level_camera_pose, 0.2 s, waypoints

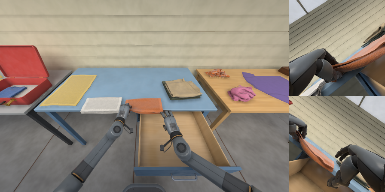R 129 557 366, -12 68 72, -11 -73 67, 74, tips 17 2 123, 28 92 125, 6 92 125, -17 92 121. L -112 574 473, 15 65 75, -11 76 -64, 6, tips 16 -33 125, 24 -55 126, 6 -56 127, -13 -49 122. Base. Head 0 43. Camera 1418, 0 68 73, 100 0 0
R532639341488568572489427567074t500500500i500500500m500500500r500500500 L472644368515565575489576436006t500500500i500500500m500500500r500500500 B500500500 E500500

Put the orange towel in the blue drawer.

R531642346487568573488426567074 L472644368515565575489576436000t504466486i498519491m500514493r500501499
